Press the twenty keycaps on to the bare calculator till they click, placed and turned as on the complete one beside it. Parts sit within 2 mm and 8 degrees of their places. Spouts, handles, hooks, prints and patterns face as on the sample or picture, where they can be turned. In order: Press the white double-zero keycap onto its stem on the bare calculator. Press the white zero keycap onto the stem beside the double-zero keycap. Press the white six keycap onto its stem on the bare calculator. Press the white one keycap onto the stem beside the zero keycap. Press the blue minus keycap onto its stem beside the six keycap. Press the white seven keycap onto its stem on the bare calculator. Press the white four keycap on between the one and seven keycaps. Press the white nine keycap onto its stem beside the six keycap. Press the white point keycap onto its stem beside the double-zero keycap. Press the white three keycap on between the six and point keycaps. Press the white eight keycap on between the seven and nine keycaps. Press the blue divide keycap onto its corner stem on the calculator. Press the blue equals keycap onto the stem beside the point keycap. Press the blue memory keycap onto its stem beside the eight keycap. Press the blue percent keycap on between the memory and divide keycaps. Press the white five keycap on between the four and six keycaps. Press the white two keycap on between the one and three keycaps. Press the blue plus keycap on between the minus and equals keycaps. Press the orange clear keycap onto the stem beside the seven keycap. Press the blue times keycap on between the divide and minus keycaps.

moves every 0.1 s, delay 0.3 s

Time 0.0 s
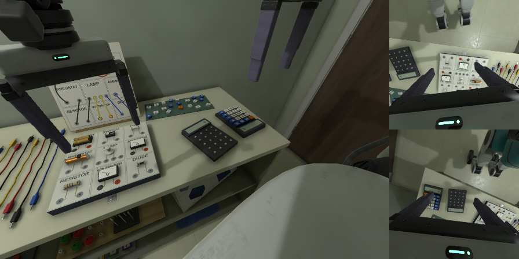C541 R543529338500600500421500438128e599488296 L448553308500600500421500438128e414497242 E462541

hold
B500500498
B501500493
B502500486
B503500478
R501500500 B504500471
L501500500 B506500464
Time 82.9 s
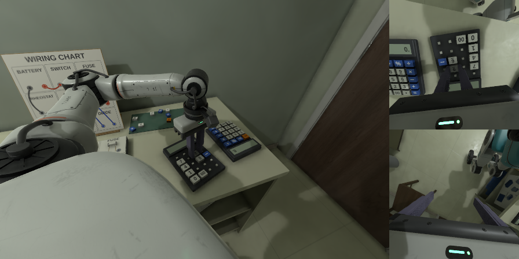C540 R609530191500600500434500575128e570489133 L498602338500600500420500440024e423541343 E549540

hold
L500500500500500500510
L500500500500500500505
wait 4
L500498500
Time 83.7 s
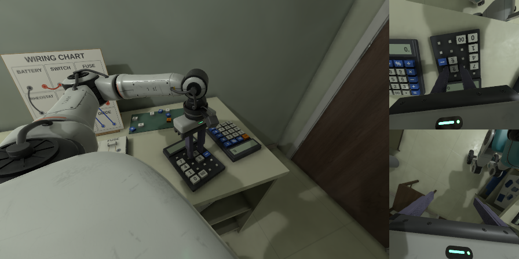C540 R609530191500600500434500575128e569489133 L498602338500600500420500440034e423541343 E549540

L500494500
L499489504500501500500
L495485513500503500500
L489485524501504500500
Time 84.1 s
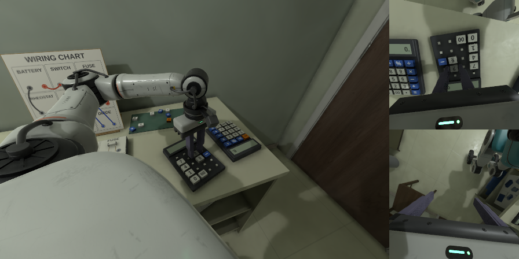C540 R609530191500600500434500575128e569489132 L498601338500600500420500440029e423541343 E549540

L483488536501507500500
L479492545501509501500
L477495548501509501500
L477497549502509501500
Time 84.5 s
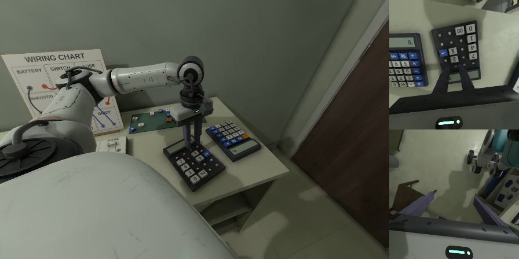C540 R609530191500600500434500575128e570489133 L494595345500600501417500444029e421540342 E549540

L476498550502509501500
L477499550502509501500
L477501550502510501500
L477502550503510501500
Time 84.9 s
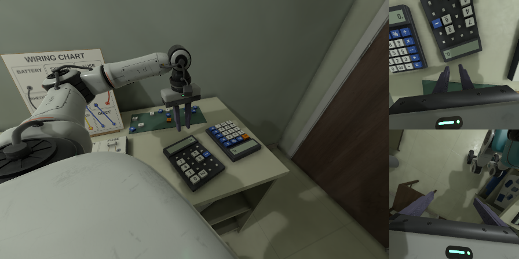C540 R609530191500600500434500575128e570489132 L484593367499600502410500456029e416539339 E549540

L477503550503509501500
L478505550503509501500
L478507550503510500500
L479508548502510500500
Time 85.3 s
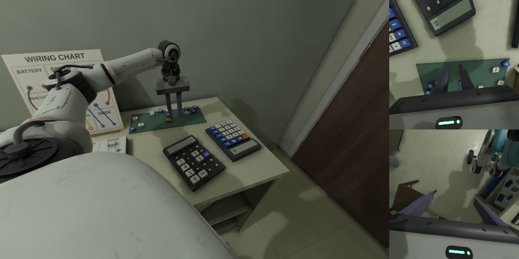C540 R609530191500600500434500575128e570489132 L472593392499600504404500471029e418539340 E549540

L482510544502508501500e521498509
L486512535503506501500e519500507
L491511523503504501500e513503505
L495511513502503500500e506503502
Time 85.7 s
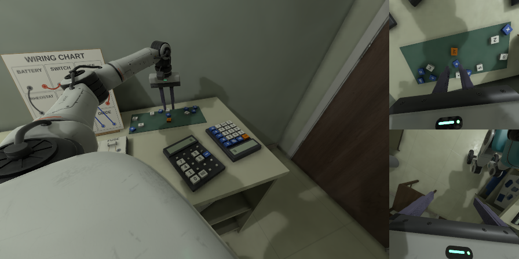C540 R609530191500600500434500575128e570489132 L463596410500600505401500483029e423540343 E549540

Le503500501
hold
hold
hold
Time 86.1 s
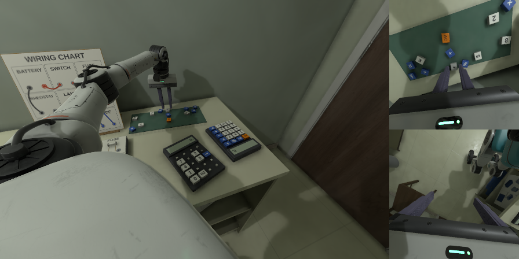C540 R609529191500600500434500575128e569489132 L459601419500600508401500489029e430540345 E549540

L500505500500501501496
L500509501500503501500
L501509501
L501507500
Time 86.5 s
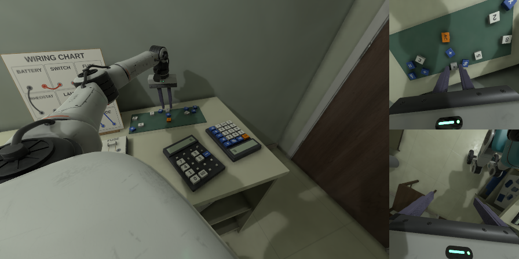C540 R609529191500600500434500575128e569489133 L459601419499600508401500489029e429540345 E549540

hold
L500501500
hold
hold
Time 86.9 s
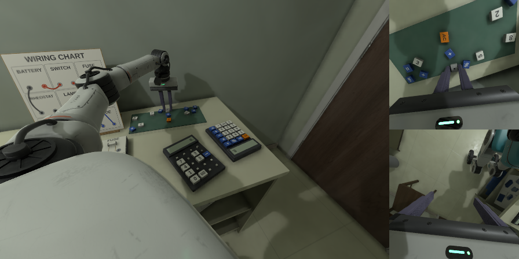C540 R609529191500600500434500575128e569489133 L460605419499600508400499492025e430541345 E549540

hold
hold
L500500500500500500475
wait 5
L500497500
L500490500
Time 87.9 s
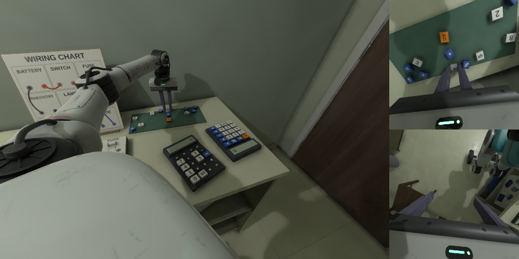C540 R609529191500600500434500575128e569489133 L460605419499600508400499492020e430541345 E549540

L502485495500497499500
L507484486500492499500
L512485475500485500500
L518487465499478500500
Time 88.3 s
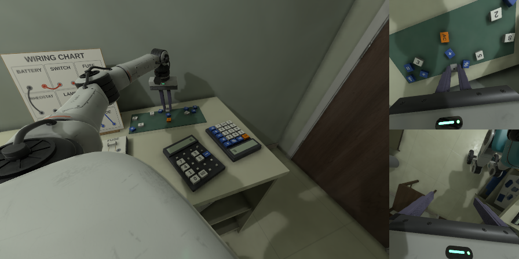C540 R609529191500600500434500575128e569489133 L460602419499600508400500491020e429540345 E549540

L522490457499474500500
L523493454499471500500
L524494453499470500500
L524495453499471499500
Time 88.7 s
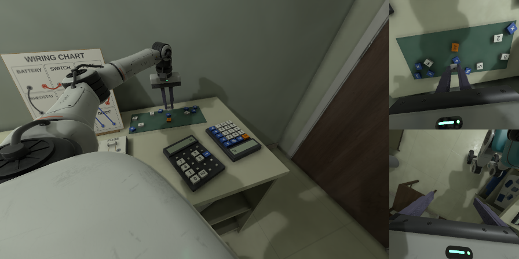C540 R609529191500600500434500575128e570489133 L465596409498600509405500470020e423540343 E549540

L524497452499471499500
L524497452498470499500
L525498452498470500500
L526499452499470500500
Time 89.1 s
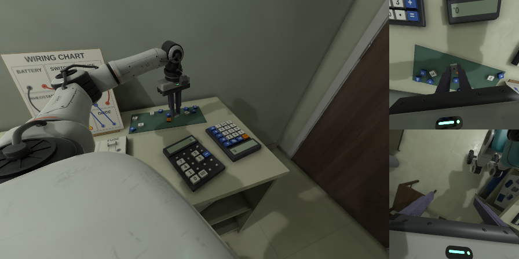C540 R609529191500600500434500575128e569488133 L476593388494600507427501432020e419539341 E549540

L526499453499470500500e511499506
L525500453499470499500
L525501452499470499500
L524502452499470500500
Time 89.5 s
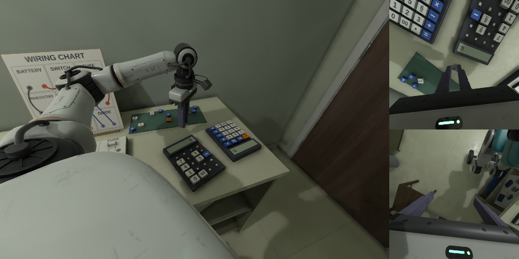C540 R609529191500600500434500575128e569488133 L488592364492600503470501405020e423540343 E549540

L524503453499470500500
L525504453499470500500
L523506456499472500500
L520508461499475500500
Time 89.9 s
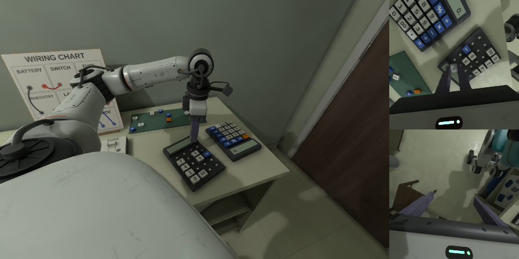C540 R609529191500600500434500575128e569488133 L497592346492600500510501400020e429540345 E549540

L516509470500480499500
L510510481500487499500
L505508490499493500500
hold
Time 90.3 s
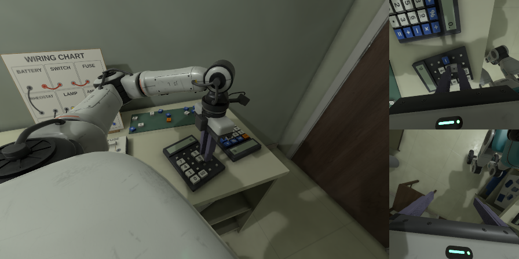C540 R609529191500600500434500575128e569488133 L507595327492600496550500413020e441543348 E549540

hold
hold
L499503500
L499507500
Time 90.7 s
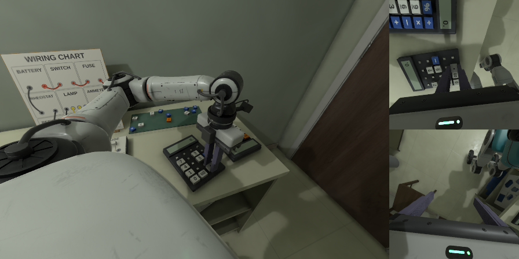C540 R609529191500600500434500575128e569489133 L510598321493600495560500420020e445545348 E549540

L499508500e496500500
L500507500e498499500
L500509500
L500511500
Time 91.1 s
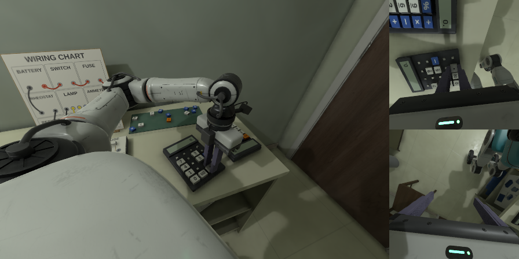C540 R609529191500600500434500575128e569489133 L510600321493600495560500420020e444545348 E549540

L500513500
L500513500500500500500
L500508501
L500503501
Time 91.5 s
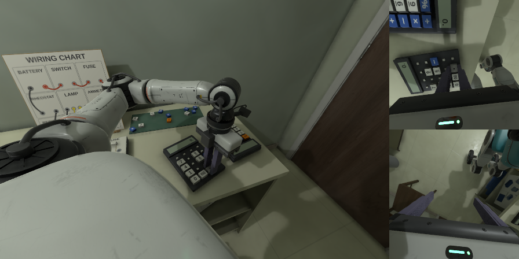C540 R609530191500600500434500575128e570489133 L510602321494600495560500420020e444545349 E549540

L500502501
hold
L500501501
hold
L500500500500500500500
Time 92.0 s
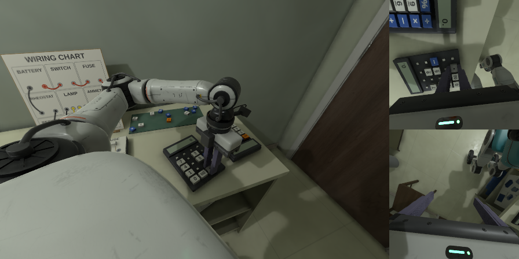C540 R609530191500600500434500575128e570489133 L510602321494600495560499420020e444545348 E549540

hold
hold
hold
L500500500500500500511
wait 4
L500496500
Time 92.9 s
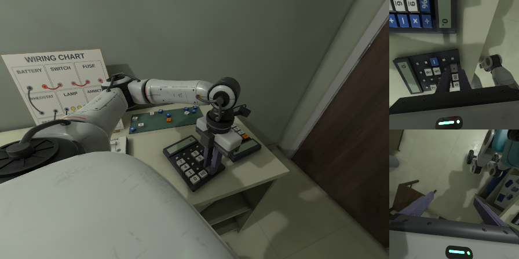C540 R609530191500600500434500575128e570489132 L510602321494600495560499420031e444545348 E549540

L500491501501500500500
L498487508501499500500
L496485517
L492487530500497500500
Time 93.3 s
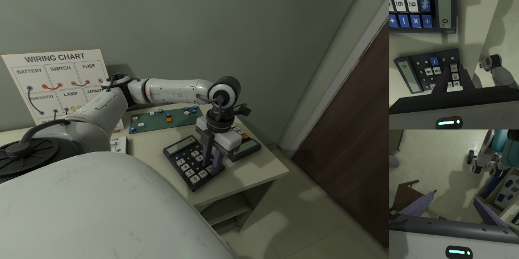C540 R609530191500600500434500575128e570489132 L510600321494600495560500420031e444545348 E549540

L490490540501496499500
L489493546501496499500
L488496549501495499500
L487498549501495499500
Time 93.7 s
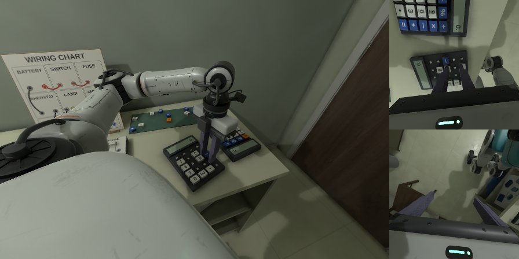C540 R609530191500600500434500575128e569489132 L507595331494600495563500422031e440543348 E549540

L487498549502495499500
L487499550502495499500
L488501549501495499500
L488502550502495500500
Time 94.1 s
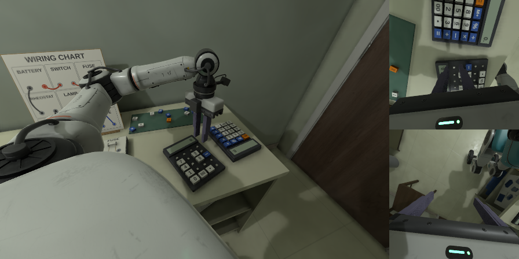C540 R609530191500600500434500575128e570489132 L502593353497600496569499427031e432541346 E549540

L488503550502495500500
L488503549502495499500
L488504549502496499500
L489506549502496499500
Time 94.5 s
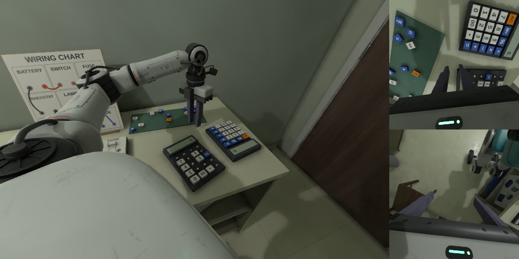C540 R609530191500600500434500575128e570489132 L496593375498600497574500433031e431541346 E549540

L490508549502495499500
L490509544503496500500
L492511538503497500500
L495511527502497500500
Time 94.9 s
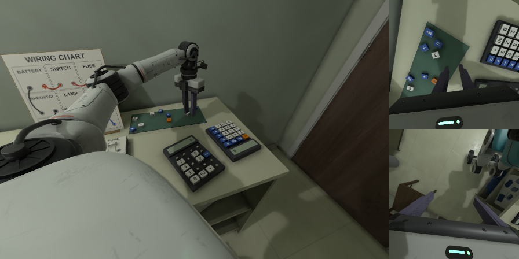C540 R609530191500600500434500575128e570489132 L490596399500600498579499439031e439541348 E549540

L498511516
L499507508
L500503503
hold
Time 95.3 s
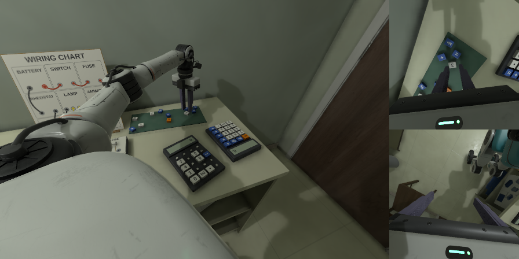C540 R609530191500600500434500575128e569489132 L487600411500600499582499442031e446541349 E549540

hold
L501504500500499500500
L500508500
L500509500500499500500
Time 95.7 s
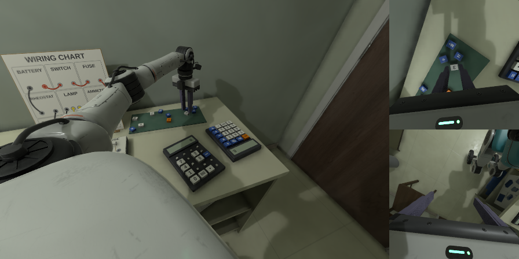C540 R609530191500600500434500575128e570489132 L487601412500600500582500442031e447542349 E549540

L500507500
hold
hold
L500500500
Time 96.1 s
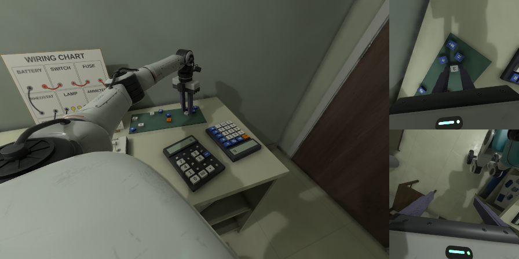C540 R609530191500600500434500575128e570489132 L487605412500600500583500443031e447543349 E549540

hold
L500500500500500500469
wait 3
L500499500
L500493500
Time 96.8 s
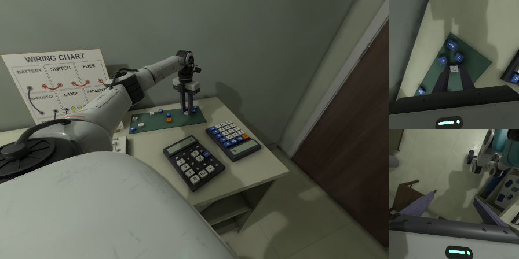C540 R609530191500600500434500575128e570489132 L487605412500600500583500444028e447543349 E549540

L501487498500501500500
L503484490500506500500
L505483480500513500500
L507485467500521500500e471495495
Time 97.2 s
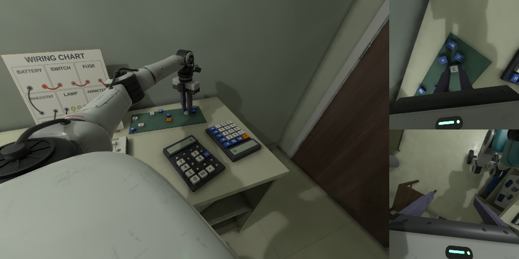C540 R609530191500600500434500575128e570489132 L487604412500600500583500444024e447543349 E549540

L509488455500528500500
L511491449499532500500
L512493448498533500500
L512495447498533500500
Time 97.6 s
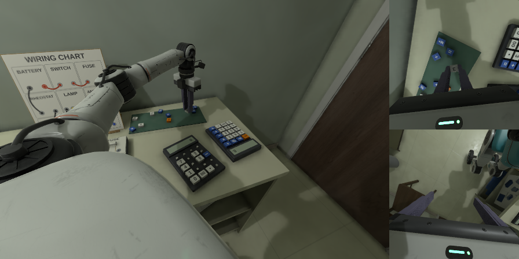C540 R609530191500600500434500575128e570489132 L489596401500600502566501425024e435540347 E549540

L512496447498533500500
L512498447498534500500
L512499447499534500500
L512500447499534500500
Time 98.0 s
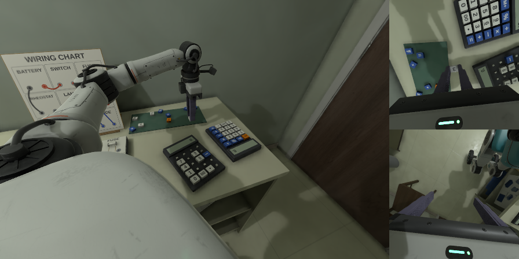C540 R609530191500600500434500575128e570489133 L495593378500600502521501402024e428540345 E549540

L513501447499533500500
L513503447499533500500
L513505449499533501500
L511507453498530501500e516501505
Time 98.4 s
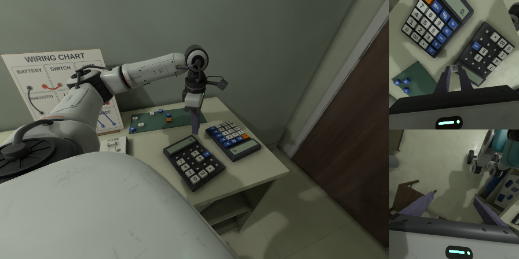C540 R609530191500600500434500575128e570489133 L500592354500600501470501405024e427541344 E549540

L509510460498525500500
L507511473499517499500
L504511485500510500500
L502507493499505500500
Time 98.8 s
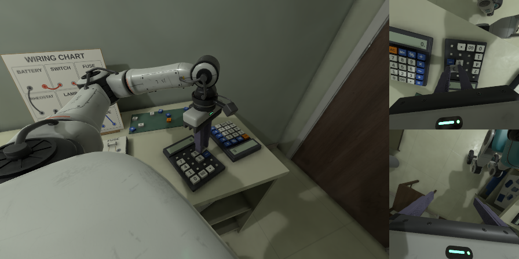C540 R609530191500600500434500575128e569489132 L504594335499600501433500426024e432541346 E549540

hold
hold
hold
L500502500
